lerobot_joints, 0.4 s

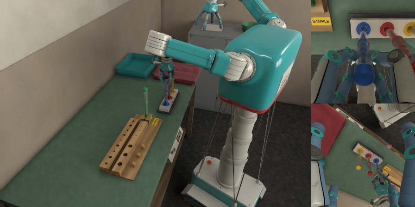R joints 113 51 -67 103 122 -101 -19, 359 -110 477, 0 0 -100, -19 98 0, 126, tips 0 -73 123, 72 0 123, 0 72 123, -72 0 123. L joints 98 52 -101 106 -80 66 43, 437 181 213, 0 0 -100, 91 -42 0, 18, tips 0 16 122, 15 0 122, 0 -15 122, -16 0 122. Torso joints 506. Base. Camera -255 1131 903, 51 -63 -59, -78 -63 -1
{"right_j1.pos": 112.7, "right_j2.pos": 50.7, "right_j3.pos": -67.5, "right_j4.pos": 102.9, "right_j5.pos": 121.5, "right_j6.pos": -100.8, "right_j7.pos": -19.3, "right_grip.pos": 100, "right_thumb_x.pos": 0.0, "right_thumb_y.pos": -72.6, "right_thumb_z.pos": 123.2, "right_index_x.pos": 72.4, "right_index_y.pos": 0.0, "right_index_z.pos": 123.3, "right_middle_x.pos": 0.0, "right_middle_y.pos": 72.4, "right_middle_z.pos": 123.3, "right_ring_x.pos": -72.4, "right_ring_y.pos": 0.0, "right_ring_z.pos": 123.3, "left_j1.pos": 98.1, "left_j2.pos": 52.5, "left_j3.pos": -101.2, "left_j4.pos": 106.2, "left_j5.pos": -79.6, "left_j6.pos": 65.9, "left_j7.pos": 43.3, "left_grip.pos": 14, "left_thumb_x.pos": 0.0, "left_thumb_y.pos": 16.0, "left_thumb_z.pos": 122.0, "left_index_x.pos": 14.8, "left_index_y.pos": 0.0, "left_index_z.pos": 122.0, "left_middle_x.pos": 0.0, "left_middle_y.pos": -15.3, "left_middle_z.pos": 122.0, "left_ring_x.pos": -16.5, "left_ring_y.pos": 0.0, "left_ring_z.pos": 122.0, "t1.pos": 506.0, "forward.pos": 0.0, "left.pos": 0.0, "turn_left.pos": 0.0}

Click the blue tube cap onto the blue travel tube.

{"right_j1.pos": 112.7, "right_j2.pos": 50.7, "right_j3.pos": -67.5, "right_j4.pos": 102.9, "right_j5.pos": 121.5, "right_j6.pos": -100.8, "right_j7.pos": -19.3, "right_grip.pos": 100, "right_thumb_x.pos": 0.0, "right_thumb_y.pos": -72.5, "right_thumb_z.pos": 123.2, "right_index_x.pos": 72.3, "right_index_y.pos": 0.0, "right_index_z.pos": 123.3, "right_middle_x.pos": 0.0, "right_middle_y.pos": 72.3, "right_middle_z.pos": 123.3, "right_ring_x.pos": -72.3, "right_ring_y.pos": 0.0, "right_ring_z.pos": 123.3, "left_j1.pos": 97.7, "left_j2.pos": 51.9, "left_j3.pos": -101.8, "left_j4.pos": 106.3, "left_j5.pos": -81.2, "left_j6.pos": 65.3, "left_j7.pos": 44.3, "left_grip.pos": 2, "left_thumb_x.pos": 0.0, "left_thumb_y.pos": -4.4, "left_thumb_z.pos": 109.7, "left_index_x.pos": -14.5, "left_index_y.pos": 0.0, "left_index_z.pos": 101.6, "left_middle_x.pos": 0.0, "left_middle_y.pos": 13.9, "left_middle_z.pos": 101.7, "left_ring_x.pos": 11.8, "left_ring_y.pos": 0.0, "left_ring_z.pos": 102.6, "t1.pos": 506.0, "forward.pos": 0.1, "left.pos": 0.0, "turn_left.pos": 0.0}
